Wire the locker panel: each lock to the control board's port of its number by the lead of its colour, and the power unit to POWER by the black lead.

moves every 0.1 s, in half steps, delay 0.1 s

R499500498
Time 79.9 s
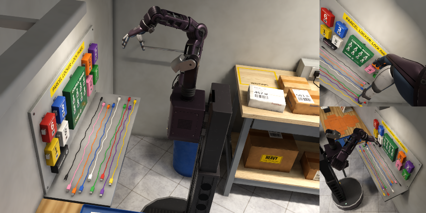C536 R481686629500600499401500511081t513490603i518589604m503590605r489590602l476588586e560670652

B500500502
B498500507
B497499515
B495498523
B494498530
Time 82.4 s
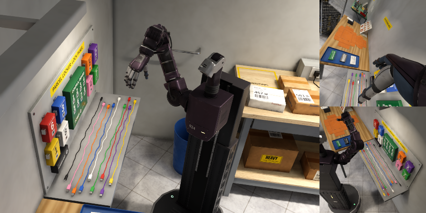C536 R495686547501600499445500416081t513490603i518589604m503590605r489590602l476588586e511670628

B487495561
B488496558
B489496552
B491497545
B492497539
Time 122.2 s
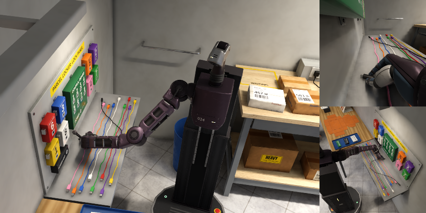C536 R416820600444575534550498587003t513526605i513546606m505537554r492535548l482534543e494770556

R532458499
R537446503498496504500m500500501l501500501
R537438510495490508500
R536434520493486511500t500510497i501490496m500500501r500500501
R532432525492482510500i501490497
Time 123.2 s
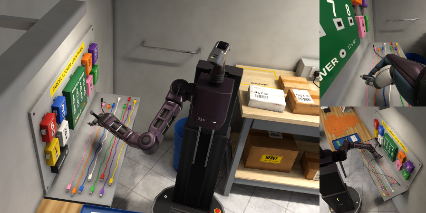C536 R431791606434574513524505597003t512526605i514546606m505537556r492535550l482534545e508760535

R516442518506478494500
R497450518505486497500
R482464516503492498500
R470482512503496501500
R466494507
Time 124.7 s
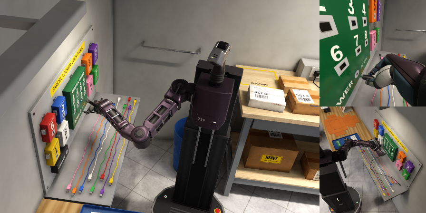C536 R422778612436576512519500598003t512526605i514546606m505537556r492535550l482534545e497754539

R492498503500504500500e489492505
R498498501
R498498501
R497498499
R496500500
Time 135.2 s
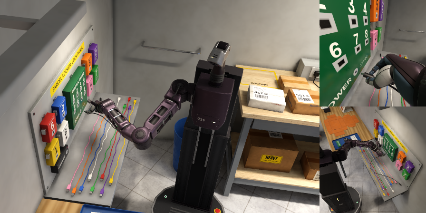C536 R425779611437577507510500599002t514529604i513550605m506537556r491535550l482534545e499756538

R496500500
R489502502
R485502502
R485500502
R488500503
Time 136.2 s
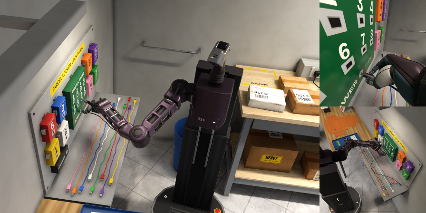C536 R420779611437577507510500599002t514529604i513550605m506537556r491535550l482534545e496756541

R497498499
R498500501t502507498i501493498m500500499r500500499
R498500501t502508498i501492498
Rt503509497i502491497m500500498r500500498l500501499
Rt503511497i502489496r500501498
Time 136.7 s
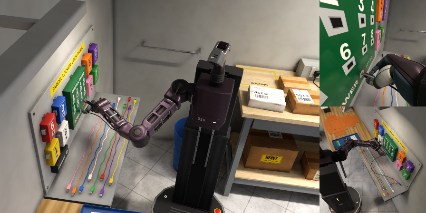C536 R419779611437577507510500599002t513529604i513550605m506537555r491535549l482534544e496755541

Rt503512496i502488495m500501498l500501499
Ri502488495
Rt503513495i502487495
R500498500t503514495
R498498501
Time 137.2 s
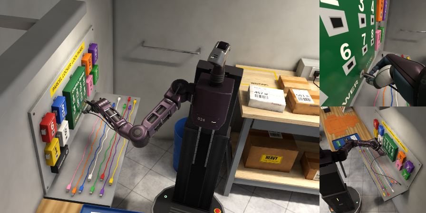C536 R419779611437577507510500599002t513530604i513549605m506538553r492536547l481535543e496755541

R497496499
R496496500t504513495
R494498499
R494500499
R493500500
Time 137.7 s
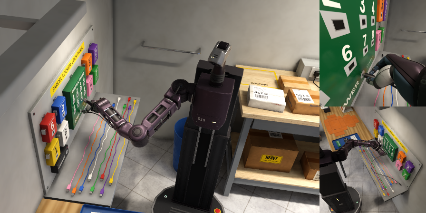C536 R419779611437577507510500599001t513530604i513550605m506538553r492536547l481535543e495755541

hold
R493500500
hold
hold
R494500499t506513496
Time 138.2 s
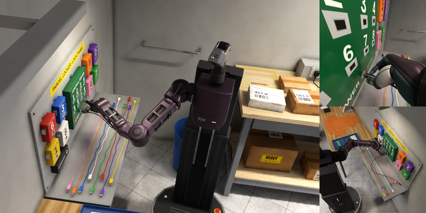C536 R418779611437577507510500599001t512530603i513550605m506538553r492536547l481535543e495755542

Rt506514495i503485494
R492498498t507515495
Rt506515495
R490500499i502484494
Rt498508497i501490496
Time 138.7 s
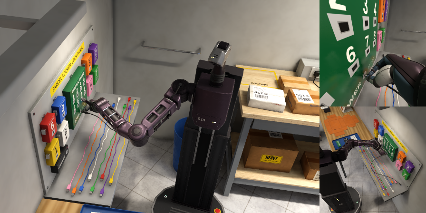C536 R417778611437577507510500599000t516534603i514546604m506538553r492536547l481535543e494755542

R494504499
Rt499510496i502489495
R496504498t499511496i502488495
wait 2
R500500500
hold
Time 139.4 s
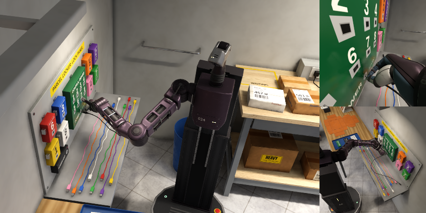C536 R417778611437577507511500599000t515534603i514546604m506538553r492536547l481535543e494755542

hold
hold
R503498501
hold
R502500499
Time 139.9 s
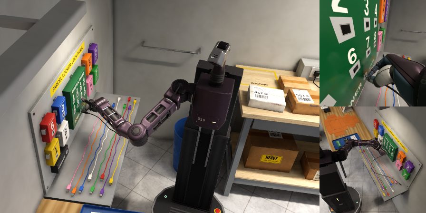C536 R417778612437577507510500599000t514534603i515545604m506538553r492536547l481535543e494754542

Rt499506498i500494498
Rt499502499i499498499m500499502r500499501l501499501
R500504500t500501499m500500502
R497508499t500498500i500501500r500498503
R497510499t499495501i499504501m499500504r500499506l500499504
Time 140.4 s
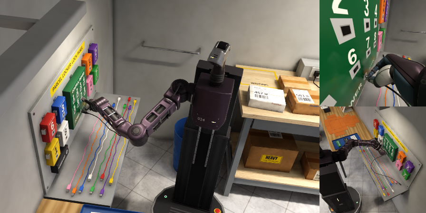C536 R417778612437577507510500599000t514534603i514545604m506538554r492535548l482534544e494755542

R497510499t499495502i499505502m499499507r500499504l500499503
R500510500t499494502i499505502
R500508500t499495502i500503501m500500504r500500502l500500501
R503506501i500501500l500500501
Rt499500500m500500501l500500501
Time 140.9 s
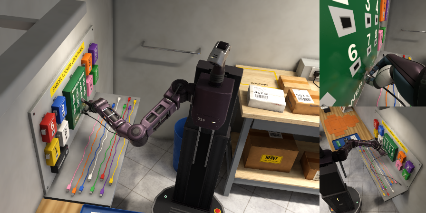C536 R416780612437577507510500599005t513526605i513552606m505537562r492534554l482533547e494755542

Rt500502499i500499499r500500501l500500501
Rr500500501l500500501
Rt500507500i500494500l501499502
Rt500505500i500496500
Rt500505500i501495500
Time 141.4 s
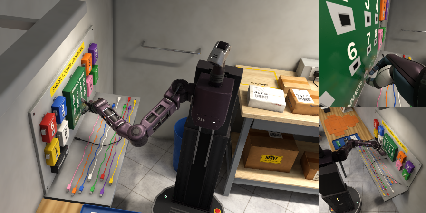C536 R417780612437577507510500599000t512530605i513549606m505537562r492534555l482533550e494755542

Rt500505500i500495500
Rt501505498i501495498l500501499
Rt501510496i502490496m500500497r500500497l500500498
Ri502491497
Rt500505499i500495499l500500498
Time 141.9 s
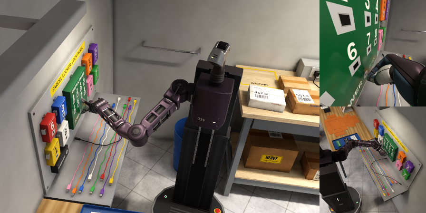C536 R417780612437577507510500599000t513535604i514544605m505537561r492534554l482533549e494755542

Ri500495499m500500497r500500498l501500498
Rl500501498
Rr500501498
R504500500
R504508495500502500500t500501499i500500499m500500501r500500501l500500501
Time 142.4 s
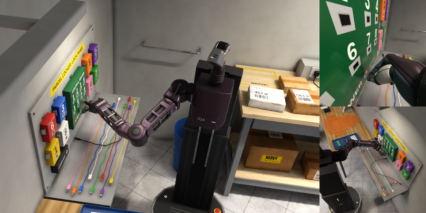C536 R417780612437577507510500599000t512535605i514543606m505537557r492534551l482533546e495756542

R507520489t500493499i499508500m500500504
R509538480501506502500t500487500i499513500m500500505r500500503
R513554471502510503500i499512500m500499503l500500501
R515570460502512503500m500500502r500500502l500500501
R516580457501512502500r500500502l500500501
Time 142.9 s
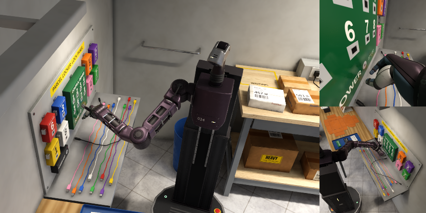C536 R418789607436576511516499599010t512523605i513555605m505536562r492534554l482533547e501761541

R516580462501510502500l500500501
R513576468501510502500l500500501
R511568476501508502500l501499502
R507554484r500499500
R505538492
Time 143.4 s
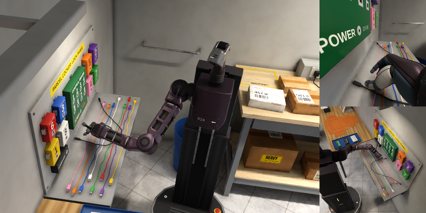C536 R422809598437575517524498597013t512521605i513557605m505537563r492534555l482533550e507771544

R503524498
R503512501
R500504500
hold
hold
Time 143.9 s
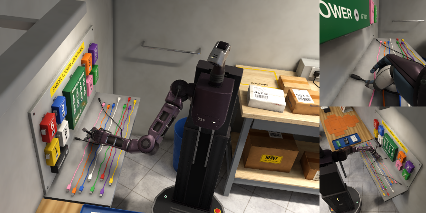C536 R422814598437575517524498597013t512521605i513557605m505537563r492533555l482532550e508773546

R503498501
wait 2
R494504501500502500500
R486510504500504500500
R475516509500504500500
R469520510500504500500t501502500i500499500
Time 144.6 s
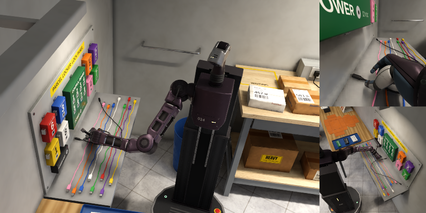C536 R419816599437575518526498597013t512521605i513557605m505537563r492533555l482532550e504774549

R472522508t501506499i500496499m500500499l500501499
R480520505500502500500t501503500i500498500m500499500l500501500
R490516504t500504499i500497500m500500499
R497512502t499500500i500500501m500500501
R500506500t500504499i500497499m500501500
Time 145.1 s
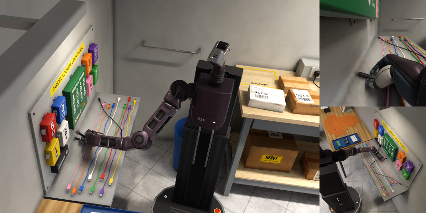C536 R414821600438576520528498596006t513526604i513554605m505536562r492533555l482533550e499775555

Rt500499500i499500500
hold
Rt499502501i500498501
Ri500496500
Ri501495500
Rt500503499i501495499m500499500
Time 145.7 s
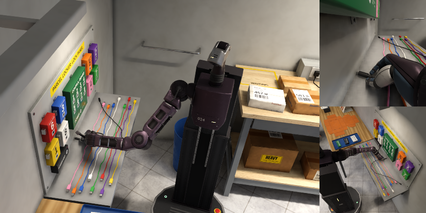C536 R413821600437576520528498596003t513528605i513551606m505537562r492533555l482533550e499775555

Rt500508497i502491497m500499499r500501499l500500499
R501500502t500512496i502488496m500500497r500500497l500500498
Rt500507498i501493498m500500497
Rt499504499i500497499m500500497r500500498l500500498
Rm500500497r500500498l500500498
